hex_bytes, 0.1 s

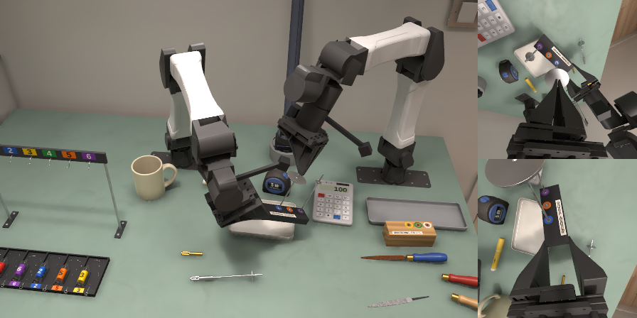R 51 769 752, 36 93 10, 30 -1 -95, 39. L 139 684 788, -41 90 -16, -55 -38 -74, 2. Camera 891, 0 64 77, 100 0 0

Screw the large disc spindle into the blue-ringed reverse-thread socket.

8008008008008008009BB8017F7800804800587FFF
